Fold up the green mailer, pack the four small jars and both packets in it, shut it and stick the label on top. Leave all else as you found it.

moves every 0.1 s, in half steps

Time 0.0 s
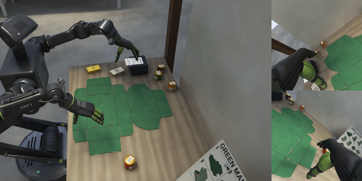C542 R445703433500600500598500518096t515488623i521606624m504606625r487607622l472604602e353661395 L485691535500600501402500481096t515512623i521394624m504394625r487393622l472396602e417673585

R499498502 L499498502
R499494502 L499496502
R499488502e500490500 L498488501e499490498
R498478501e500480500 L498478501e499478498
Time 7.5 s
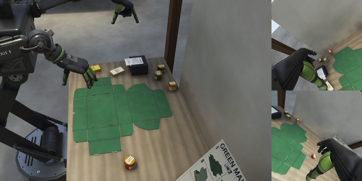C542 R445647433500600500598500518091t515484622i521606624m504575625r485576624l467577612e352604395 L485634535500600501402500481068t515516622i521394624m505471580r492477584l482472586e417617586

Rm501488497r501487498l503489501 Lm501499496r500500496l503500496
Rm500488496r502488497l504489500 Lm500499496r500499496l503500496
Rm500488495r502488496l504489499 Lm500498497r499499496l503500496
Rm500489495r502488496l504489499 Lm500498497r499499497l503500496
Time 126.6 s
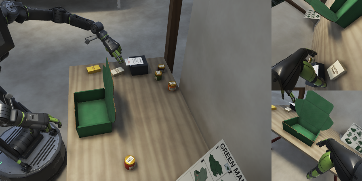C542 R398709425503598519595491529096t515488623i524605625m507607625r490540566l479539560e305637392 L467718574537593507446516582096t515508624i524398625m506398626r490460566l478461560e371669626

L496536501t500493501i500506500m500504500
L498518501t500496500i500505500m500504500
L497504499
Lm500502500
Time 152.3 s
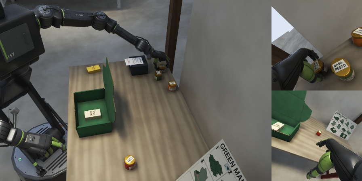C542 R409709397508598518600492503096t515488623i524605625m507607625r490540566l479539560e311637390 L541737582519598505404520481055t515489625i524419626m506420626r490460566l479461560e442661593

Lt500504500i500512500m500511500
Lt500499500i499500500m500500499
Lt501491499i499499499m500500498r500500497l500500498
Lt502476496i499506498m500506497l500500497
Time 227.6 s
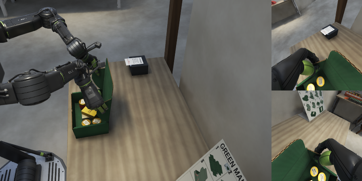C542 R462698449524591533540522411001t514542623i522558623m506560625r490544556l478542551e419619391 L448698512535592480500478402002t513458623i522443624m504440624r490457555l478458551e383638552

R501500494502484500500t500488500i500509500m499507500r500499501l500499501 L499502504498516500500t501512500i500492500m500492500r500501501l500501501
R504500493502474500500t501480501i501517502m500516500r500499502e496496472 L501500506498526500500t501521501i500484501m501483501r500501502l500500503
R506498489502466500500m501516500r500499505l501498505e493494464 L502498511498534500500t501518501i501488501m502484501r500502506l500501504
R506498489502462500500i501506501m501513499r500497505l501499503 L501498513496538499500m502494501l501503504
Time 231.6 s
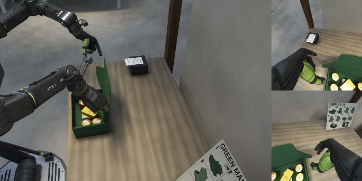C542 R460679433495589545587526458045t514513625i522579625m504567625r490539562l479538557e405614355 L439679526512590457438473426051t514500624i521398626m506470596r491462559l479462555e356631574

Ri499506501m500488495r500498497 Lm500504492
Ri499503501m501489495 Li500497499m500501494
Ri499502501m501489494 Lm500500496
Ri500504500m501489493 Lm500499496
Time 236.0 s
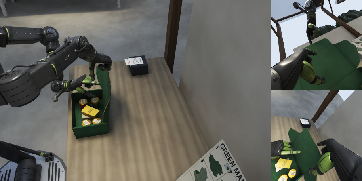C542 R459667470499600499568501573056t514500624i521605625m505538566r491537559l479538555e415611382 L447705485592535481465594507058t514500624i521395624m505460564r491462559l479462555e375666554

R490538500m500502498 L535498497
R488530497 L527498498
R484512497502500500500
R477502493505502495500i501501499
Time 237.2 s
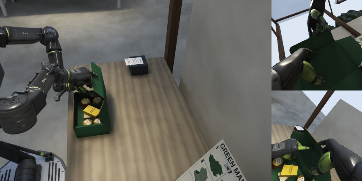C542 R442681468525594523572466561057t514501624i523606624m505540564r491537559l479538555e414623368 L446705487592535481466594508058t514500624i519394624m505460564r491462559l479462555e375666555

R480516500503502495500e504518501 L438502534i497496498e454510541
R482522500505502495500i498495501r499501499 L440502534
R482530500506504493500i498497501m500501500 L444502541
R482538498508504491500i497496501 L449500546e442500543
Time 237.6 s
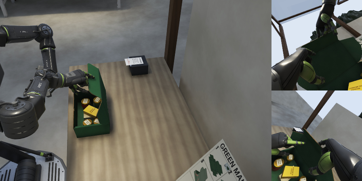C542 R438684468532591527571458557058t515500624i520606624m505540564r490538558l479538555e415628368 L434706495592535481465594508058t514500624i517394624m505460564r491462559l479462555e365667564

R484540499508504490500i498496501 L449498546e436498544
R488538499508504491500i500496501 L453494537503504507500
R494534501505504495500i503496502 L462492523504506517500
R498530500505504495500i505496502 L469488510507508524500e449466536
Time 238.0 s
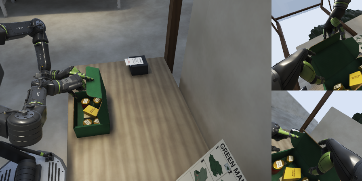C542 R436690468540586532569449551060t515500624i519611622m505541564r490538558l479538555e416638368 L424705502587544479457590511058t514500624i517394624m505460564r491462559l479462555e353663572

R500530500505504495500 L470488506509510526500e444468533
R500530502503502495500i503493503 L468488507509510526500e449460530
R500528502501502494500i501494503 L468488507508510528500
R498524502500502498500i502495502 L476490505506508522500
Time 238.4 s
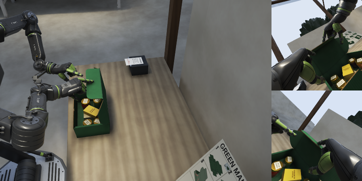C542 R436694469546582535567442547060t514501624i521610622m505541564r490538559l479538555e416645369 L417703504575562477441579520058t514500624i517394624m505460564r491462559l479462555e341655579

hold
R500510502498500502500 L496498501
hold
R500506500
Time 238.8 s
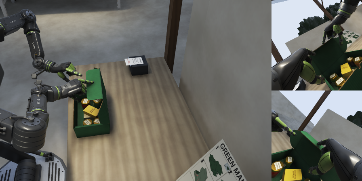C542 R436695469547581535567442547059t514500624i521609623m505541564r490538559l479538555e416647370 L417703504574563476440577521058t514500624i517394624m505460564r491462559l479462555e339653580

L498498500500500502500
R500512500498500500500 L489494502502502511500
R500520502501502496500 L478490506506506520500e461478512
R501526504504504493500 L481488514509510524500e450472512
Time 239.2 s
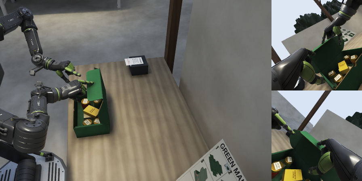C542 R436696469549579536565439545060t514500624i521609623m505541564r490538559l479538555e416649370 L414703505566571476433570525058t514500624i517393624m505460564r491462559l479462555e335651581

R507528506504504493500 L493488523511510525500
R511530506504504493500e501526515 L501488525511510525500
R513530507504504491500e501528516 L503488525511512525500
R513530507504504491500e499530514 L502488527511512523500
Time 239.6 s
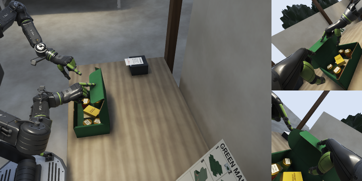C542 R439701470557573538562431539060t514500624i522610623m505541564r490538559l479538555e416656373 L413701511549584478424554536058t514500624i517393623m505460564r491462559l479462555e328643583

R511530506504504491500e498532512 L500488527510510522500e485468501
R507524504504502493500e498524512 L501488523511510525500e500460502
R508518502501502496500 L500490518513510525500e517444496
R508512500500502498500i501496502 L500490518513508523500e522438492
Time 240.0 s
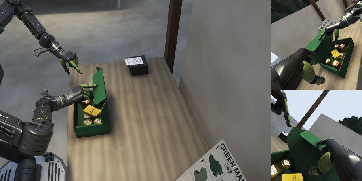C542 R441704472561568540558427535060t514500624i523610623m505541564r490538559l479538555e415661375 L413699516532593482419537546058t514500624i517393623m505460564r491462559l479462555e327634583

R506512499 L500492518514506521500e521452490
R504510499498502500500i501495502 L501494515512506519500e518466492
R502508498498502500500 L498494510510506519500e518470494
R497496495495500505500 L498494508507504514500e513482495
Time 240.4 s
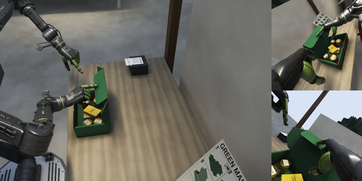C542 R442705472562567540558426534060t514500624i524611622m505541564r490538559l479538555e415662375 L413699520518598489417522552058t514500624i517393623m505460564r491462559l479462555e331625582

R488480491489496514500i501494502
R480468488486492519500
R478462487485492521500
R484454488485492521500i501496502e506428483
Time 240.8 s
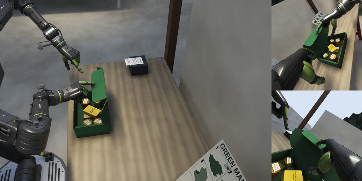C542 R438699470552577537564436543059t514500624i525608623m505541564r490538559l479538555e416653371 L413699520517598489417520552058t514500624i517393623m505460564r491462559l479462555e331624581

R496444491483492521500i501496502
R502436492481492521500i501496502
R502434492483490521500i501496501
R497440467486484517500i501496501
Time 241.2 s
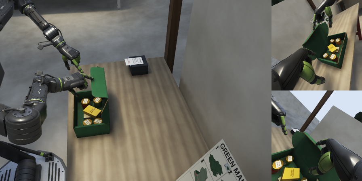C542 R437685468535589529569454556057t515500624i526604625m505541564r490538559l479538555e416635368 L413699520517598489417520552058t514500624i517393623m505460564r491462559l479462555e331624581

R494450433487476512500e449430415
R493460419490472508500e433442402
R492466423494472509500e429454411
R494474443496480507500
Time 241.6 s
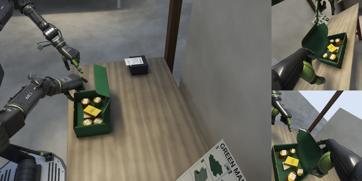C542 R435677452524593530559462571056t515500624i527602625m505541564r490538559l479538555e403623348 L413698520517598489417520552059t514500624i517393623m505460564r491462559l479462555e331625581

R498482471497488503500
R501494488
hold
hold
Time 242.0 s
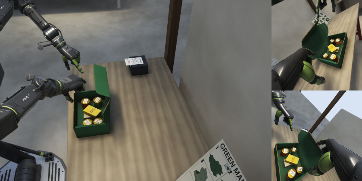C542 R435676450522593530557463573056t515500624i527602625m505541564r490538559l479538555e398620344 L413699520517598489417520552059t514500624i517392623m505460564r491462559l479462555e331624581

R496498499
hold
hold
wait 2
L497498497
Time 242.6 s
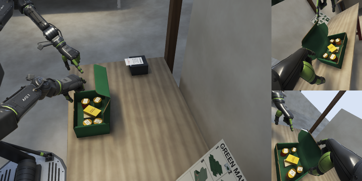C542 R435676450522593529557464573056t515500624i527602625m505541564r490538559l479538555e398620345 L413699520517598489417520552059t514500624i517392623m505460564r491462559l479462555e331624581

hold
hold
L498498500
Le500508500
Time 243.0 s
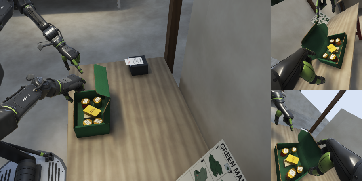C542 R435676450522593529557464573056t515500624i527602625m505541564r490538559l479538555e398620345 L412698520517598490417520552059t514500624i517392623m505460564r491462559l479462555e331625581

Le493522505
Le491532506
Le491530506
Le491532504
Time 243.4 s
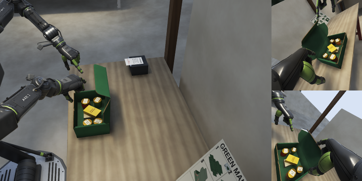C542 R435676450522593529557464573056t515500624i527602625m505541564r490538559l479538555e398620345 L412698520517598490417520552059t514500624i517392623m505460564r491462559l479462555e329630583

L498498498e493532503
Le493528503
Le498520502
hold
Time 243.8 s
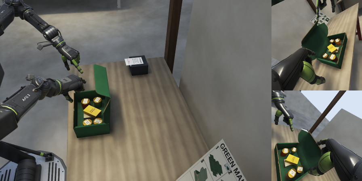C542 R435675450522593529557464573056t515500624i527602625m505541564r490538559l479538555e398620345 L412698520517598490417520552059t514500624i517392623m505460564r491462559l479462555e327636583

hold
hold
hold
hold
Re500508498
